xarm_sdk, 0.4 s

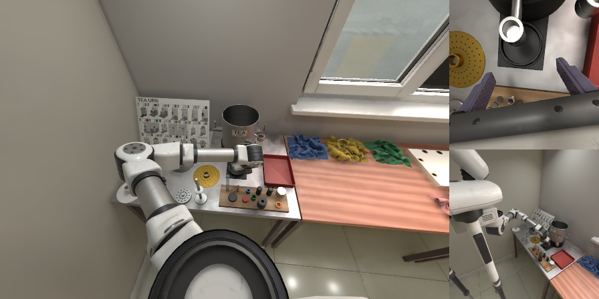R 693 -124 104, 41 5 -91, 12 -99 0, 94. Base. Camera 249 -7 742, 67 -5 -74, -8 -100 0
arm.set_servo_cartesian([692.5, -124.4, 104.5, -179.8, -24.3, 6.9])
arm.set_gripper_position(725)
base.move(0.0, 0.0, 0.0)

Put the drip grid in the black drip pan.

arm.set_servo_cartesian([678.0, -56.0, 151.5, -179.9, -23.5, -11.2])
arm.set_gripper_position(663)
base.move(-0.1, 0.3, 0.0)
